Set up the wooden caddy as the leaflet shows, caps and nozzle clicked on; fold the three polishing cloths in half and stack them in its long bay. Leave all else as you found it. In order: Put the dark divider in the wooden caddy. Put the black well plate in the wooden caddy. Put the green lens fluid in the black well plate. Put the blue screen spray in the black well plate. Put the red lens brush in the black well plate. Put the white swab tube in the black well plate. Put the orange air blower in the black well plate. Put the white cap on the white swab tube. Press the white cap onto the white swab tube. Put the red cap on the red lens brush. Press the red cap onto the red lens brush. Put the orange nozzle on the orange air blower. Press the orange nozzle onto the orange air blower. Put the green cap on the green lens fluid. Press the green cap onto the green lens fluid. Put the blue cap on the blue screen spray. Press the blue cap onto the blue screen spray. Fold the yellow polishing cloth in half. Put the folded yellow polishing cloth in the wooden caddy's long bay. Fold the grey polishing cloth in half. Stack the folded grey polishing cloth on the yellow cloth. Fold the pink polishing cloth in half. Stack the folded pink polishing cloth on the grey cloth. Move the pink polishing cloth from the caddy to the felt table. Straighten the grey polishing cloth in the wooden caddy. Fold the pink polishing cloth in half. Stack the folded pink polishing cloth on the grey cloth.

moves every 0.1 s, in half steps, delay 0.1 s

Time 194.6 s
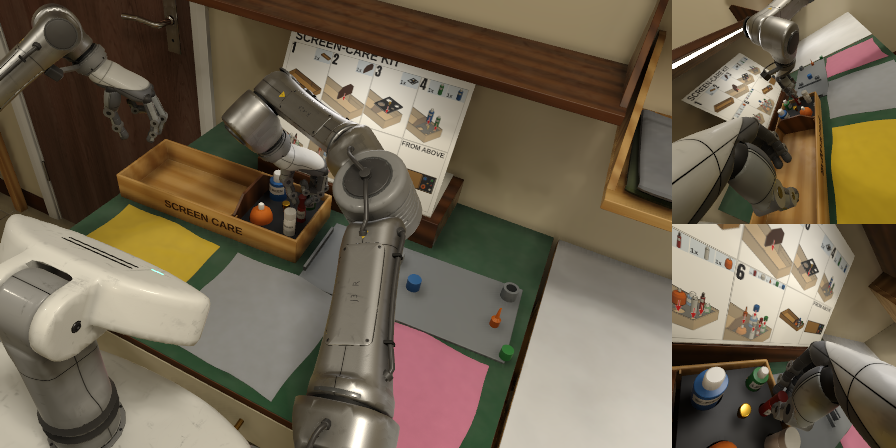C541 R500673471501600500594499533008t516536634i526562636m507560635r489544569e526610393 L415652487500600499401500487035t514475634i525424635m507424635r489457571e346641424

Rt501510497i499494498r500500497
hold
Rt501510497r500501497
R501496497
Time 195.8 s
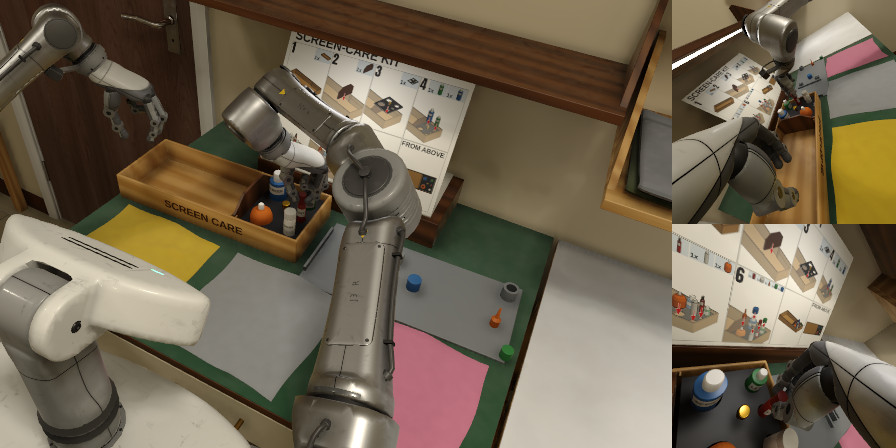C541 R500672471501600500594499533008t516537634i526561636m507560635r489546560e526610393 L415652487500600499401500487035t514475634i525424635m507424635r489457571e346641424

R500502496
R501504497
R501504497
R501502497
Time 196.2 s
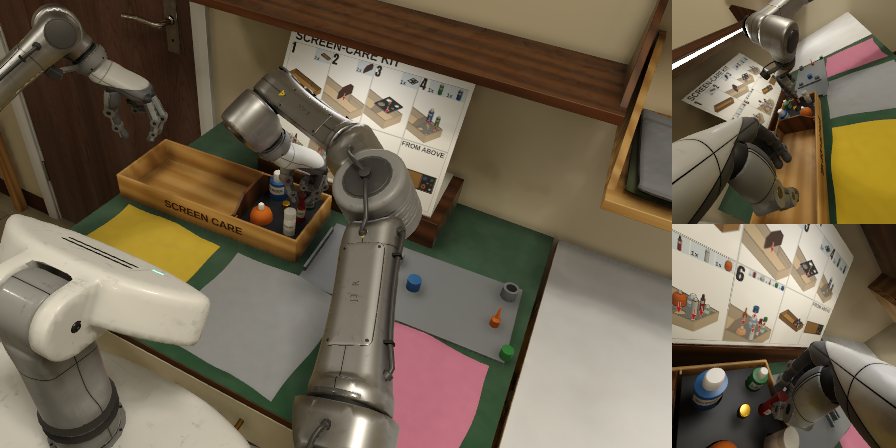C541 R500673471501600500594499533008t516537634i526561636m507560635r489546560e526610393 L415652487500600499401500487035t514475634i525424635m507424635r489457571e346641424

hold
hold
Rt501507498i499495499m500497499
Rt500502500i500498500m500499500
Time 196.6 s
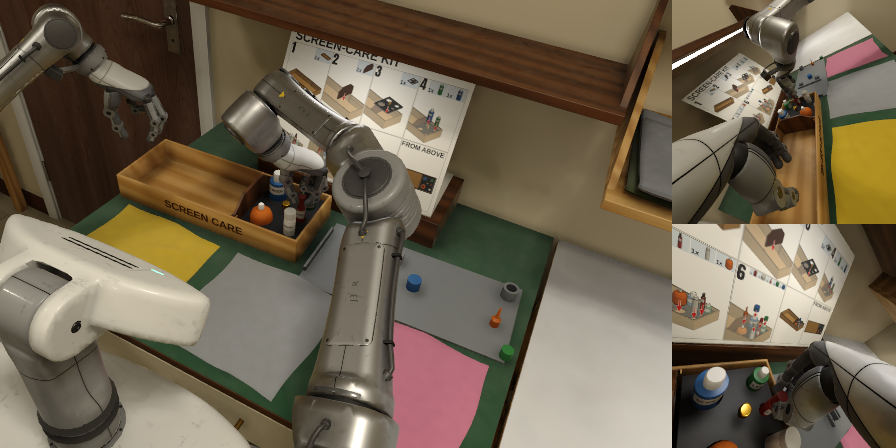C541 R500673471501600500594499533008t516536634i526561636m507560635r489546560e526610393 L415652487500600499401500487035t514475634i525424635m507424635r489457571e346641424

Rt500499500i500501500m500501500
hold
Ri500501500m500501500
Rt500499500i500501500m500501500
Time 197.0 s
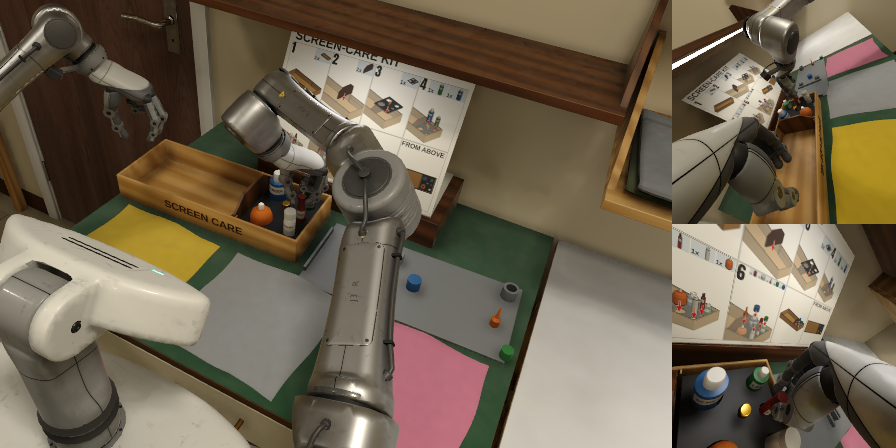C541 R500673471501600500594499533011t516535635i527563636m507561636r489546560e526610393 L415652487500600499401500487035t514475634i525424635m507424635r489457571e346641424

Rt500497500i500503500m500503500
Rt499494499i500509499m500510499r500499503
Rt499494500i499509500m500510500r500498506
Rt499497500i499506500m500507500r500497507
Rr500498507
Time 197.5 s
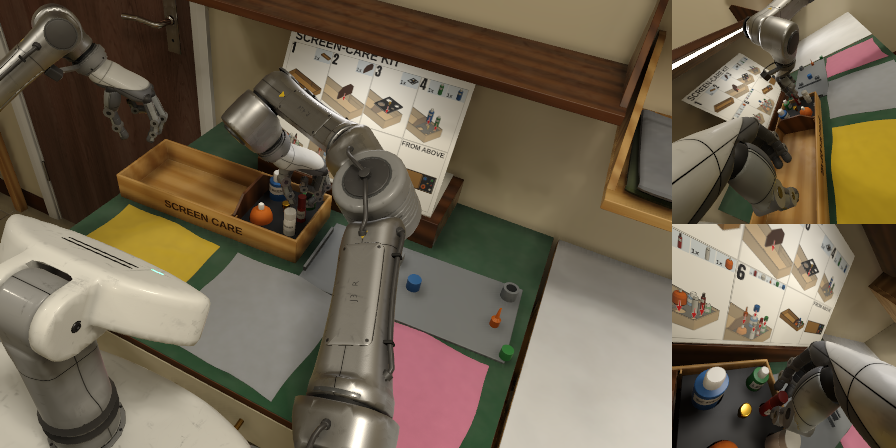C541 R500673471501600500594499533024t515530634i526570636m507570635r489545563e526610393 L415652487500600499401500487035t514475634i525424635m507424635r489457571e346641424

Rt500501500
Rr500500503
hold
hold
R501484497
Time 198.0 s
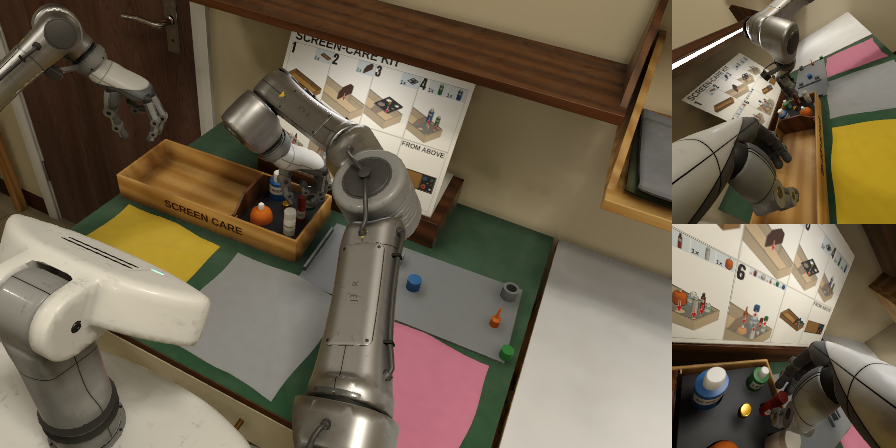C541 R500673471501600500594499533026t515529634i526572636m507572635r489543571e526610393 L415652487500600499401500487035t514475634i525424635m507424635r489457571e346641424

R501470497
R504458494
R507456492r500500501
R519462485500498500500
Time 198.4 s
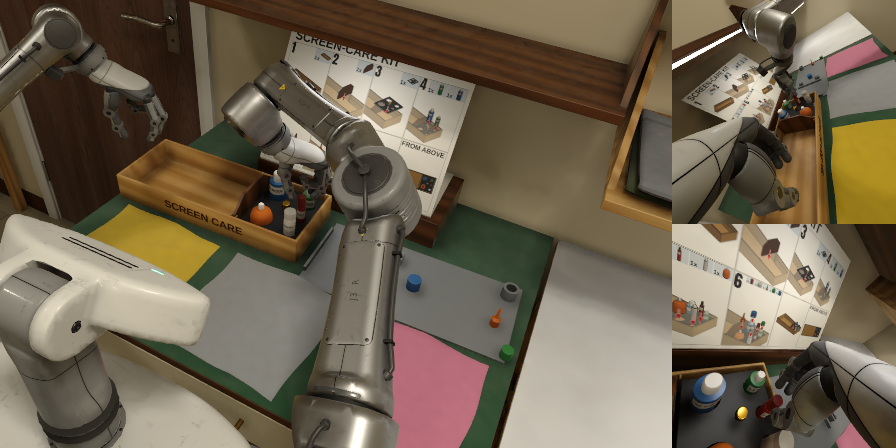C541 R500667471501600500594499533026t515529634i526572636m507572635r489543571e526606391 L415652487500600499401500487035t514475634i525424635m507424635r489457571e346641424

R534474478500496500500
R550488470500496500500
R559498464500496500500t500499500i500501500m500501500
R560504462500494500500t499495500i500504500m500505500
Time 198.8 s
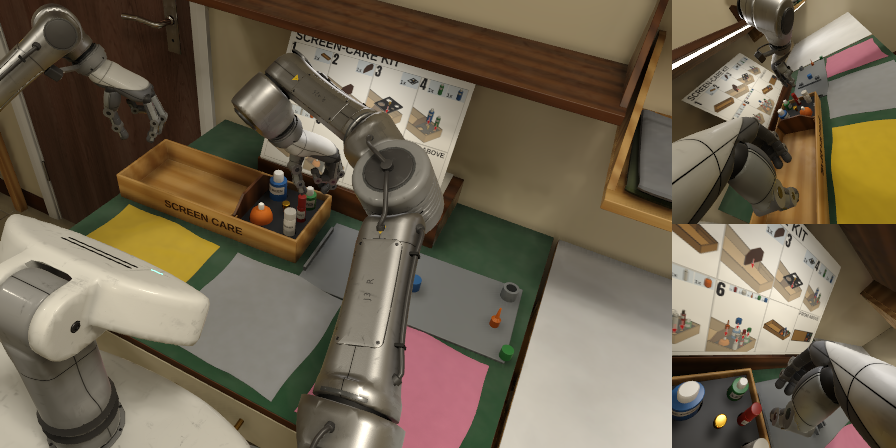C541 R508663467501600501594499535026t515529634i526572636m507572635r489543572e538602387 L415652487500600499401500487035t514475634i525424635m507424635r489457571e346641424

R560504462500494500500
R560504464498494501500
R560504464498496501500
R560504464500496500500
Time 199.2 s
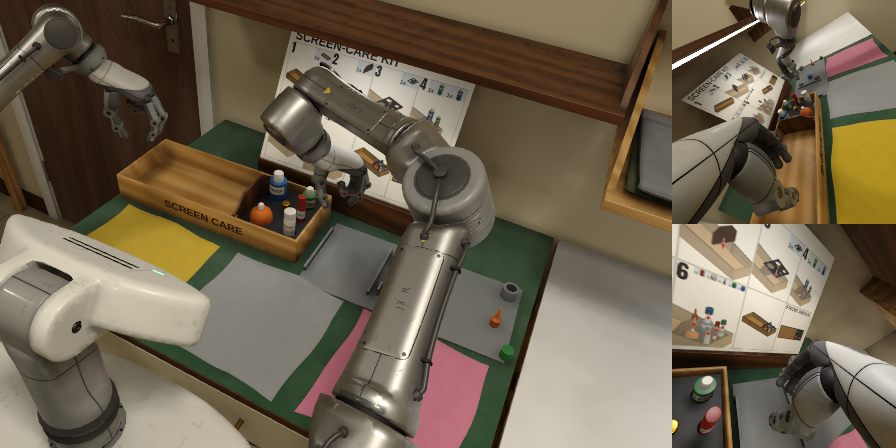C541 R520664459501600501592499540036t514525634i526576636m507577635r489543572e552600380 L415652487500600499401500487035t514475634i525424635m507424635r489457571e345641424

R560504464500494500500
R560504464498494501500
R560506464498494501500
R560506464
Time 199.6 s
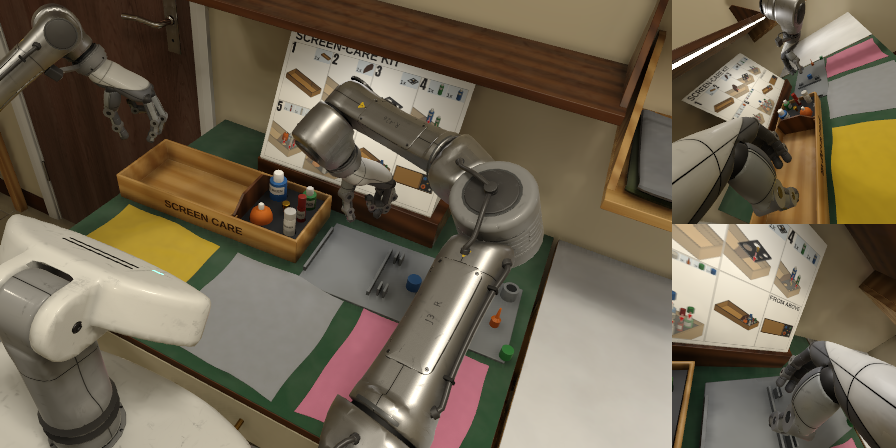C541 R533665452501600501590499543036t514524634i526576636m507577635r489543572e564600372 L415652487500600499401500487035t514475634i525424635m507424635r489457571e345641424

R558504463500496500500
R558504463500494500500
R560504464500494500500
R560504464500494500500
